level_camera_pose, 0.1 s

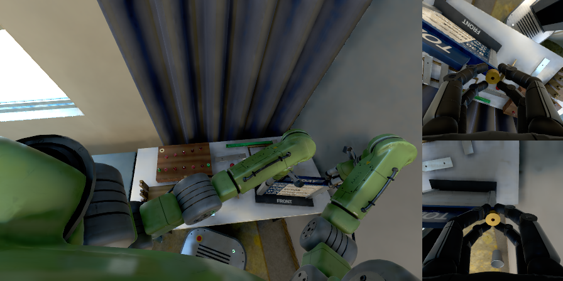R 489 657 230, 0 100 0, 100 0 -1, 4, tips 19 -10 147, 18 10 147, -18 10 146, -18 -10 147. L 240 656 248, 0 100 0, -87 1 -50, 16, tips 19 16 147, 18 -16 146, -18 -16 146, -18 16 146. Base. Camera 888, 0 84 54, 100 0 0
R622664307500600500600500499004t500500500i500500500m500500500r500500500 L560664312500600500413501450016t500500500i500500500m500500500r500500500 B500500500

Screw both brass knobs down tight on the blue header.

L560664312500600500446500416017i500499500
